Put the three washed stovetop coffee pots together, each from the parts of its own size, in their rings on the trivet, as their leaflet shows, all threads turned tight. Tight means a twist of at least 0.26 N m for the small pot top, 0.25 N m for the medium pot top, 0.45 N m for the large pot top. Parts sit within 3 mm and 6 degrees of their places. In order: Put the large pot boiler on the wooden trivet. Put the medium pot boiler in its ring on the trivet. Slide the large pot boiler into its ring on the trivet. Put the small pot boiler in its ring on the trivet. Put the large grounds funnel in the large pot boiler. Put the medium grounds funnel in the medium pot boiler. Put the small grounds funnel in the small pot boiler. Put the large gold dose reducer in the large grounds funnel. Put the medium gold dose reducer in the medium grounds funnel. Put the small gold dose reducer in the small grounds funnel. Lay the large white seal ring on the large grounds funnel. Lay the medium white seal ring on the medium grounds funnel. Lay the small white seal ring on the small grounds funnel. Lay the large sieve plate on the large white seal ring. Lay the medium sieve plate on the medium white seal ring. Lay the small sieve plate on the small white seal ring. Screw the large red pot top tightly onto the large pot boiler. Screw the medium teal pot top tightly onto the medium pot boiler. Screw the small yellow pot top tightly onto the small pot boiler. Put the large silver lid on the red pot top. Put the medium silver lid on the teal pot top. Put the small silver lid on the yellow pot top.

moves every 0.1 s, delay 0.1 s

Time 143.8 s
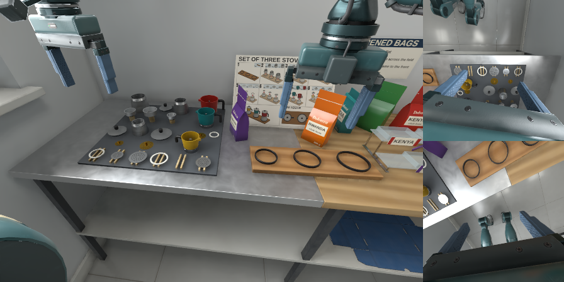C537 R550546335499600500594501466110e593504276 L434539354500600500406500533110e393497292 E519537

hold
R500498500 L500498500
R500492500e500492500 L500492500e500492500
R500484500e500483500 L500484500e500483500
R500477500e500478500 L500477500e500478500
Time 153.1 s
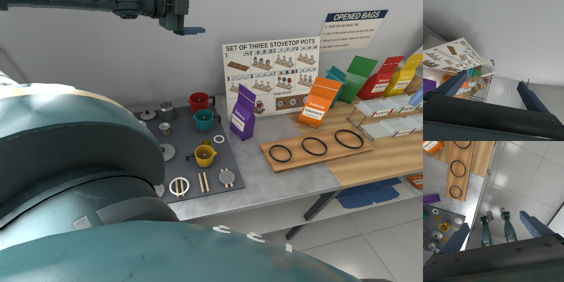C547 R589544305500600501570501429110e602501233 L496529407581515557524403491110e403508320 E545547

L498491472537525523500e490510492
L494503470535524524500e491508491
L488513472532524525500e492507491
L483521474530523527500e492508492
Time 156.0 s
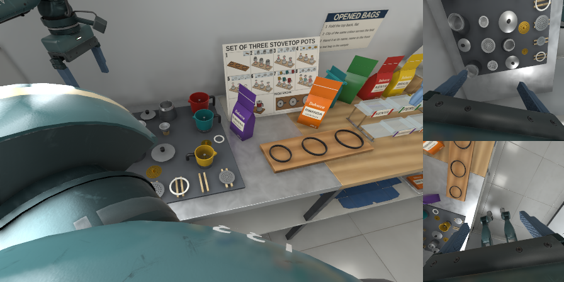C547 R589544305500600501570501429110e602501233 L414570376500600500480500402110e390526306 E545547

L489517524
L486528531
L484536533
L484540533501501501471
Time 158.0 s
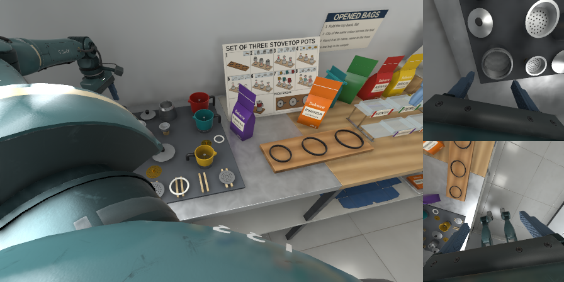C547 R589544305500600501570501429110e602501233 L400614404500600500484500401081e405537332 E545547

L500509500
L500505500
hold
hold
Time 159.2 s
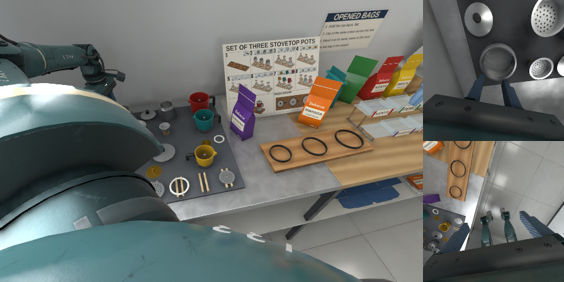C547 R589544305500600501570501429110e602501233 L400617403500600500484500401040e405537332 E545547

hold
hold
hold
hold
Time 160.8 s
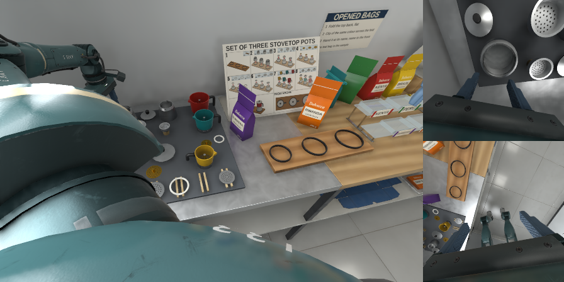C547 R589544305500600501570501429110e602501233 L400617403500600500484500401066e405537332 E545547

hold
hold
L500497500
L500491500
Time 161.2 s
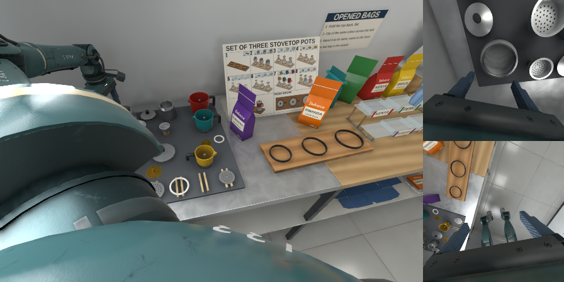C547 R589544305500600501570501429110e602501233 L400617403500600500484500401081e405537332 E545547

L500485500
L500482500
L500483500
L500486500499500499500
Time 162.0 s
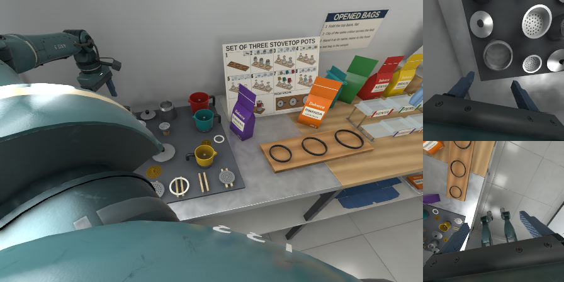C547 R589544305500600501570501429110e602501233 L400607403500600500484500401081e403536330 E545547

hold
L504499500
L510496498
L517497497
L523502496e497501497
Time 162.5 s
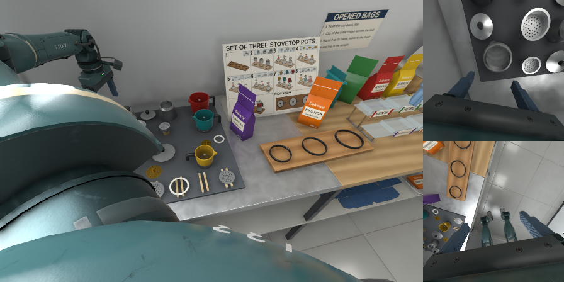C547 R589544305500600501570501429110e602501233 L402607403500600500484500401081e403535330 E545547

L522507496e498503498
L516509498
L508508498
L503504499
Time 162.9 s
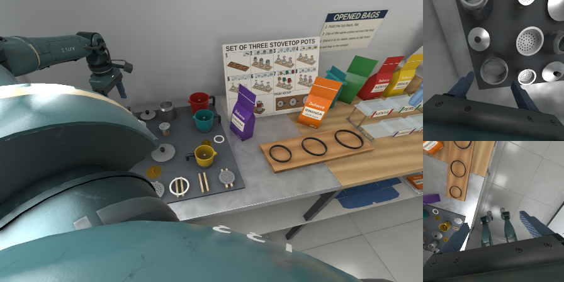C547 R589544305500600501570501429110e602501233 L410609402500600500484500401081e402536329 E545547

hold
L500500500
hold
L500505500
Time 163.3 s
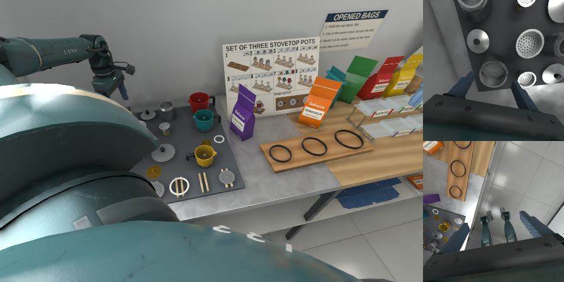C547 R589544305500600501570501429110e602501233 L411610401500600500484500401081e402536329 E545547

L500514500
L500518501
L500516501
L500510500
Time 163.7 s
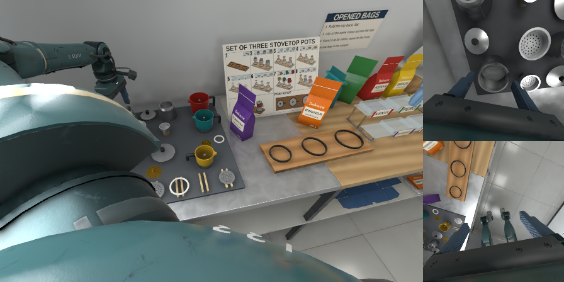C547 R589544305500600501570501429110e602501233 L411616402500600500484500401081e404537331 E545547

hold
L500501500
L500500500500500500460
L500500500500500500460
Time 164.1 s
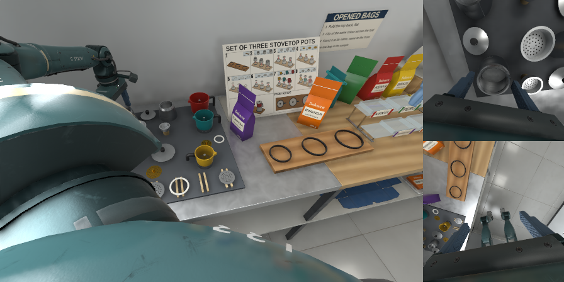C547 R589544305500600501570501429110e602501233 L411617402500600500484500401081e404537331 E545547

L500500500500500500460
L500500500500500500460
L500500500500500500490
L500500500500500500490
L500500500500500500490
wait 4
L500491500
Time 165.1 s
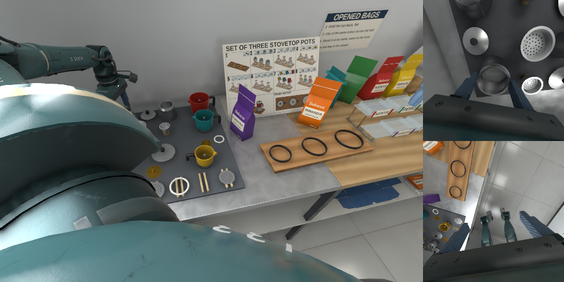C547 R589544305500600501570501429110e602501233 L411617401500600500484500401067e404537331 E545547

L501481500
L508469500
L516461499500499499500
L524459498500498499500
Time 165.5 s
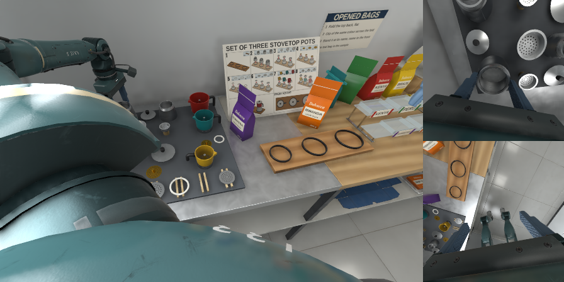C547 R589544305500600501570501429110e602501233 L413610401500600500484500401067e403536330 E545547

L530460498500497500500
L534462499500497500500
L537464499500497499500
L539467498500497499500
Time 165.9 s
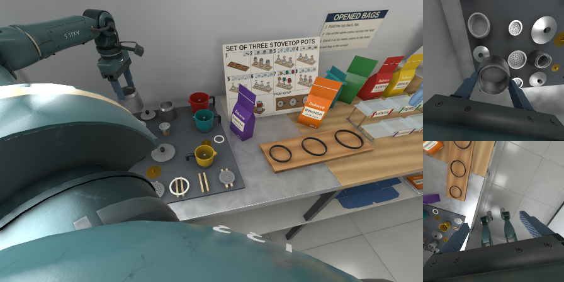C547 R589544305500600501570501429110e602501233 L426591401500600500489500401067e403535330 E545547

L541468498500497500500
L541469498499497500500
L542470498499497500500
L543472498500497500500
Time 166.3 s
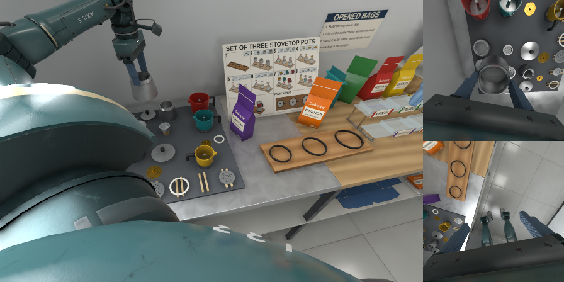C547 R589544305500600501570501429110e602501233 L441579400500600500493500400067e407537335 E545547

L544472498500497499500
L544473498500496499500
L544475498500496500500
Re500500499 L545477498500497500500e531493519
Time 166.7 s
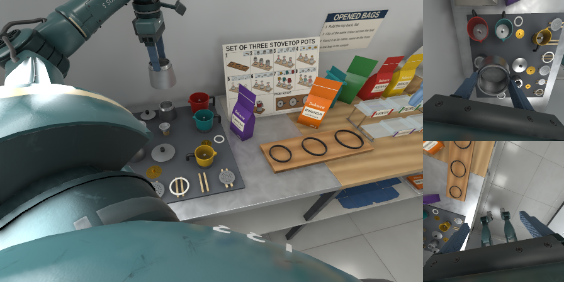C547 R589544305500600501570501429110e602501233 L462566400500600500499500400067e422539346 E545547

L546477498500497500500e531483515
L547477498500496499500e530480513
L546480498500496499500e532483512
L541486498500497500500e529486509
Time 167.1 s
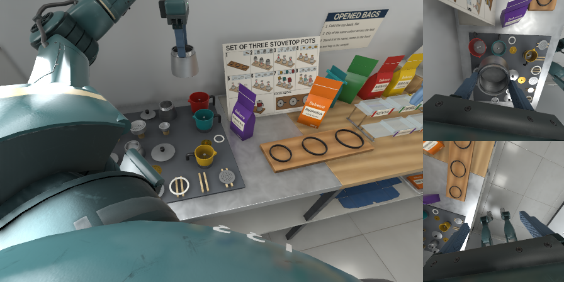C547 R589543305500600501570501429110e602501233 L480557399500600500503500400067e432533351 E545547

L535491498500498500500e524488506
L524498499500498500500e515492503
L515504499e507497501
L507505500
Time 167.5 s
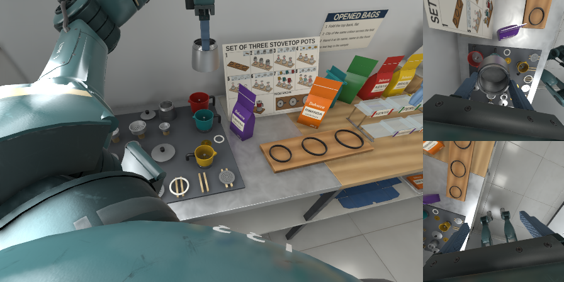C547 R589544305500600501570501429110e602501233 L494554398500600500507500400067e442529354 E545547

hold
hold
hold
B503498500
B511494500
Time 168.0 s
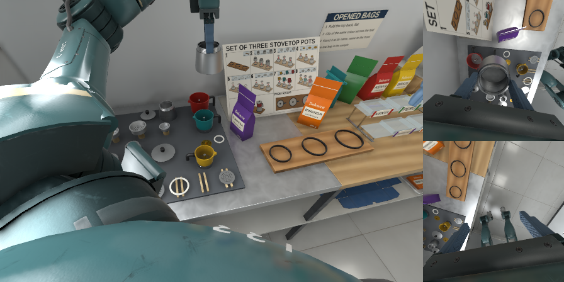C547 R589544305500600501570501429110e602501233 L496555398500600500508500400067e443529354 E545547

B522488500
B534482500
B544477500
B551473501
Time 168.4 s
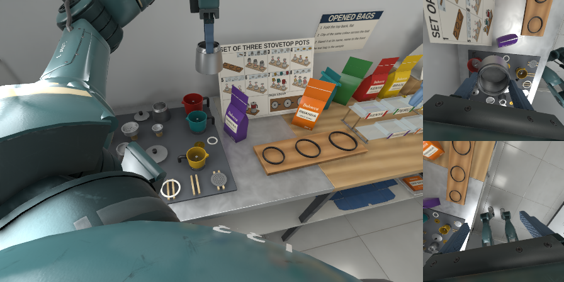C547 R589543305500600501570501429110e603501233 L496555398500600500508500400067e443529354 E545547

B555471501
B556471500
B554471500
B550473500
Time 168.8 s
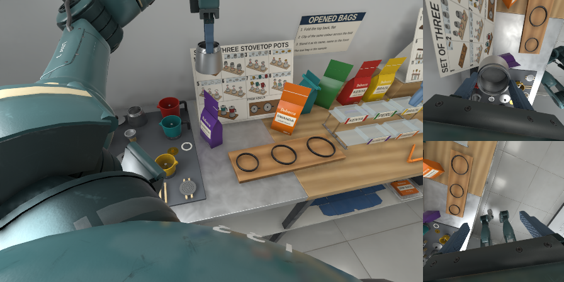C547 R589544305500600501570501429110e605501233 L496555398500600500508500400067e446529355 E545547

B543477501
B534483500
B523488500
B511494500
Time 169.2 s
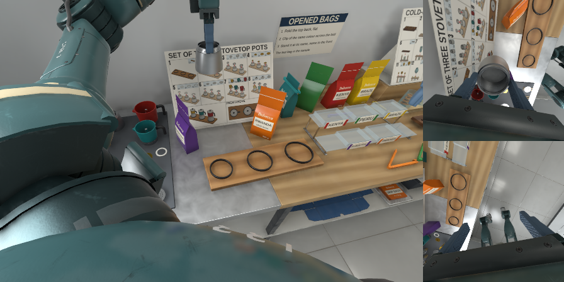C547 R589544305499600500570501429110e601501232 L496555398500600499508500400067e442529354 E545547

hold
hold
hold
hold
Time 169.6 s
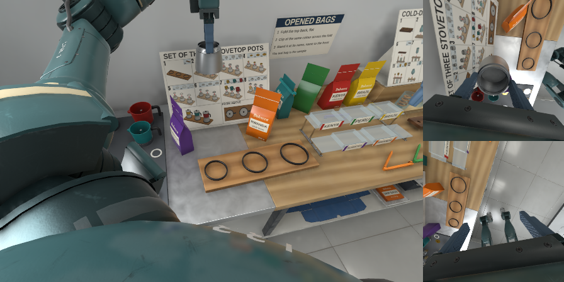C547 R589544305500600501570501429110e602501233 L496555398500600500508500400067e443529354 E545547

hold
hold
L502496493
L507494484e496494498
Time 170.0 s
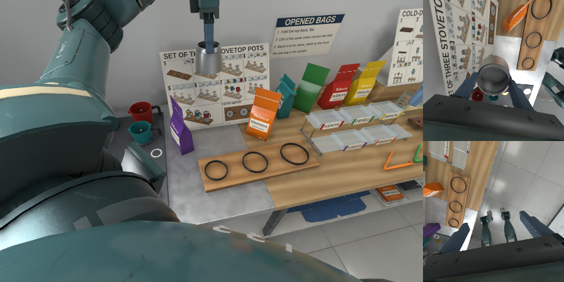C547 R589544305500600501570501429110e602501233 L496555398500600500508500400067e443529354 E545547

L513498472e494495498
L518505463e493501498
L523512459e498504500
L526516459
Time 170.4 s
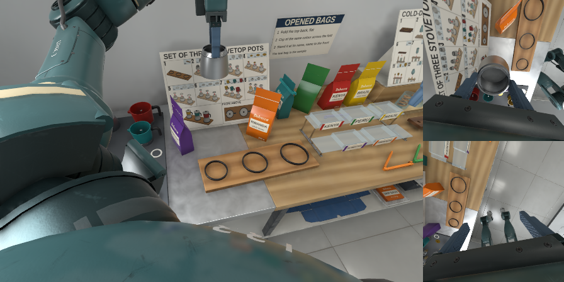C547 R589544305500600501570501429110e602501233 L501555388500600500508500400067e441528353 E545547

L530519460
L532520463
L535522467
L536524472
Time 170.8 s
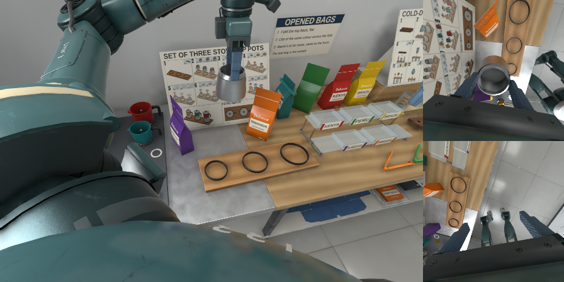C547 R589544305500600501570501429110e602501233 L514563371500600500508500400067e444530355 E545547

L539525476
L540525480e532503504
L542526485e536505503
L543527489e538506501
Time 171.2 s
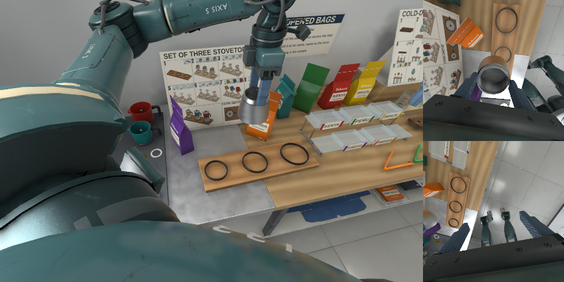C547 R589544305500600501570501429110e602501233 L532575360499600500508500400067e460532357 E545547

L544528494
L543528498
L543527501
L542528503
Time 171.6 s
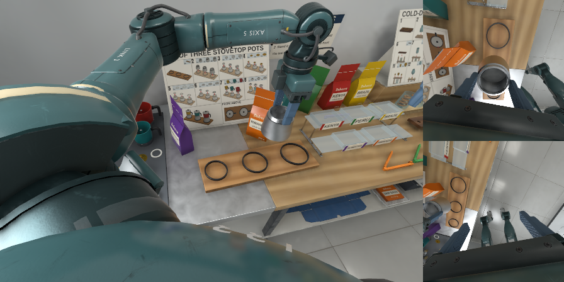C547 R589544305500600501570501429110e602501233 L548586357499600500508500400067e474535356 E545547

L542530507
L539531509
L532529509
L524526507
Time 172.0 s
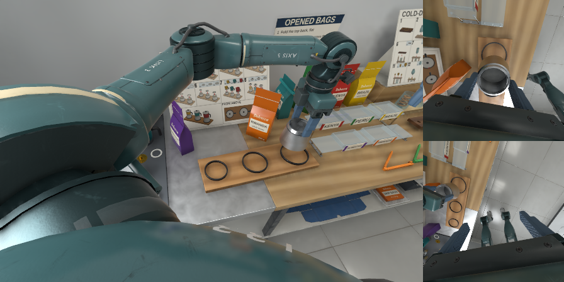C547 R589544305500600501570501429110e602501233 L566599359499600499508499400067e492541351 E545547

L514521505
L506516504
L502508503
hold
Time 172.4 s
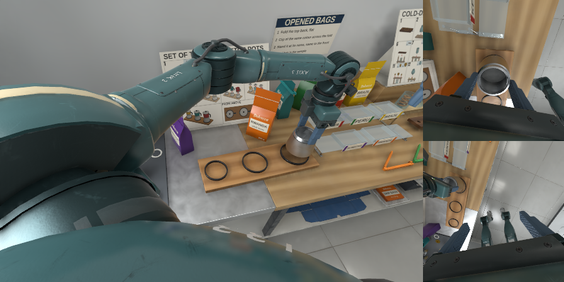C547 R589544305500600501570501429110e602501233 L573609361500600500508500400067e500546347 E545547

hold
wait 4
L499499500
hold
L500499500
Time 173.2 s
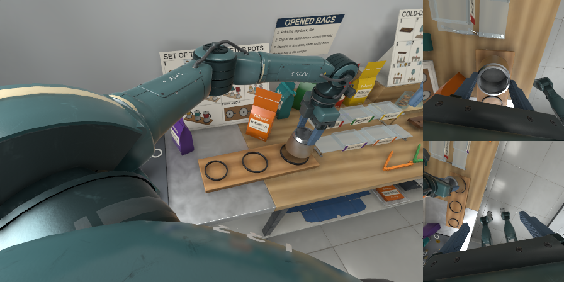C547 R589544305500600501570501429110e602501233 L573609361500600500508500400067e500546347 E545547

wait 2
L501501500
L502503501
L502504502
L503503502
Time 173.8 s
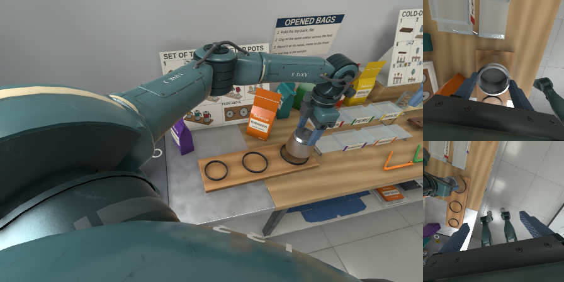C547 R589544305500600501570501429110e602501233 L573610361500600500508500400067e500547347 E545547

L504503502
L504503502
L503503502
L502503502
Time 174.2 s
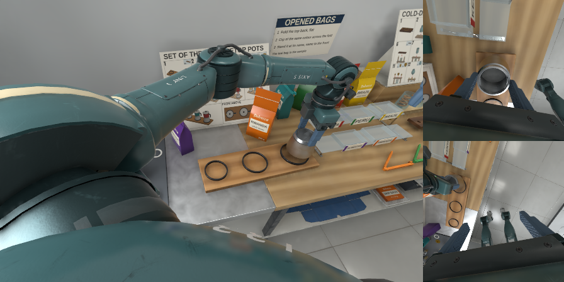C547 R589544305500600501570501429110e602501233 L575612362500600500508500400067e502547346 E545547

L502504501
L501505500
L500505499
L500505500
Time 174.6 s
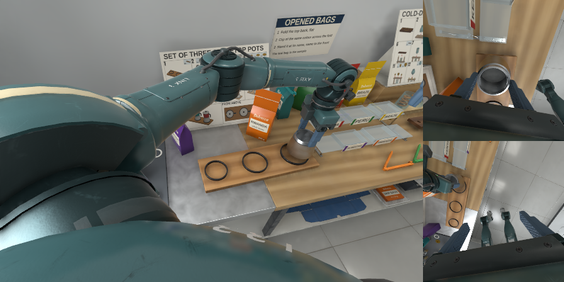C547 R589544305500600501570501429110e602501233 L576614363500600500508500400067e504548345 E545547

L500505500
L500500500
hold
hold
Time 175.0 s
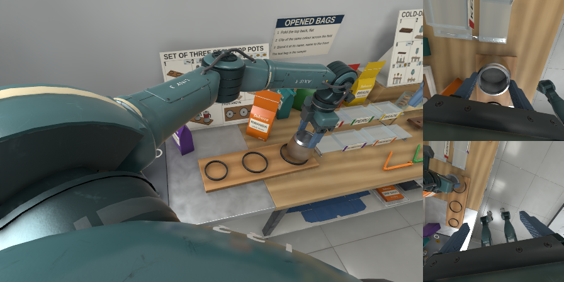C547 R589544305500600501570501429110e602501233 L576614363500600501508501400067e504549345 E545547

hold
hold
hold
L499500500500500500510
hold
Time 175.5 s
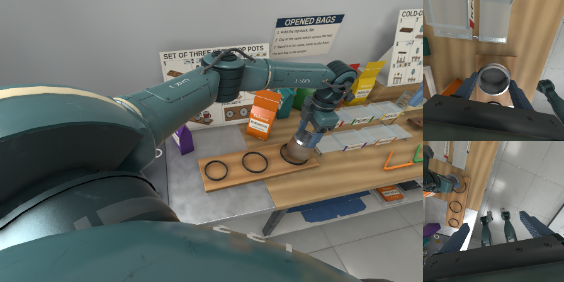C547 R589544305500600501570501429110e602501233 L576614363500600500508500400067e503549345 E545547

hold
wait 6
L501501500
hold
hold
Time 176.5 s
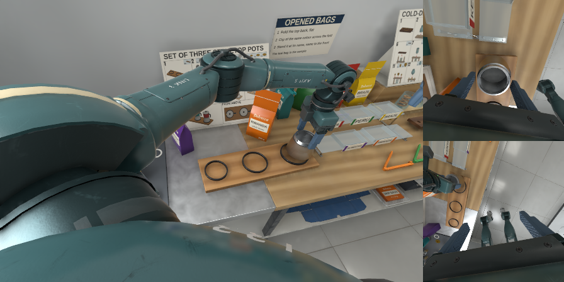C547 R589544305500600501570501429110e602501233 L576614363500600500508500400077e504549345 E545547

hold
L499490500
L498479500
L491466499
